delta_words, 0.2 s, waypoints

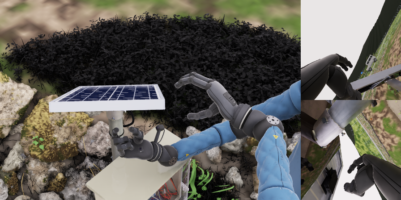R -89 886 847, -14 -95 -28, -98 18 -11, 16, tips 17 24 123, 25 68 125, 6 44 75, -13 40 67. L 90 722 808, -85 44 27, 24 80 -55, 75, tips 17 -1 123, 28 -92 125, 6 -93 125, -17 -93 121. Camera 2398, -1 67 75, 100 1 0

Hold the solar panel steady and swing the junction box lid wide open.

R left 16 up 10 away 7 tipnear 9 cw 1 tipleft 1 open 1t500500500i500500500m500500499r500500499 L left 6 down 10 away 5 cw 3 tipleft 4 close 1t500500500i500500500m500500500r500500500
